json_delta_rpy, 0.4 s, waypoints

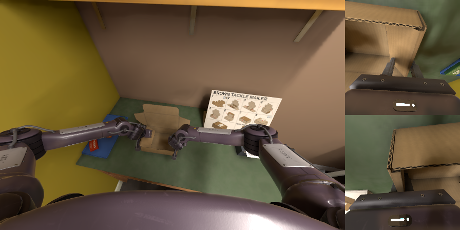R 481 -24 26, 48 -6 -87, 11 99 -1, 9. L 504 190 65, 45 -6 -89, 10 99 -2, 41. Base. Head 2 52. Camera 129 2 759, 61 2 -79, 4 -100 0

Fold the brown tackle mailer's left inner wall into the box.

{"right": {"position": {"x": -0.4, "y": 0.6, "z": -3.5}, "rotation": {"roll": -0.2, "pitch": -1.3, "yaw": 0.3}, "grip": 0.07}, "left": {"position": {"x": 5.8, "y": 16.9, "z": -35.9}, "rotation": {"roll": 4.3, "pitch": -3.5, "yaw": -0.1}, "grip": 0.12}, "head": {"pan": 0.1, "tilt": 0.0}}
